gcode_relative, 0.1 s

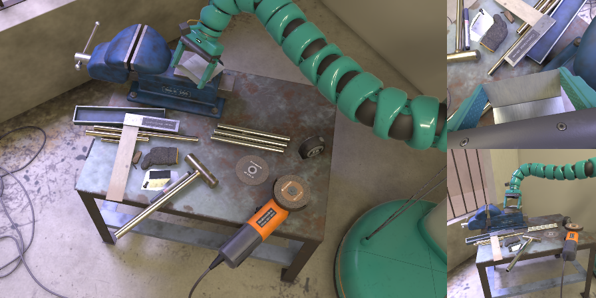R 403 -803 174, 56 11 -82, 20 -98 0, 95. Camera 852 -100 1204, -33 -38 -87, -81 58 5

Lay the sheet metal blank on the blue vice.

G91 G1 X0.3 Y0.0 Z-1.2 A0.0 B0.0 C0.0 S85.1
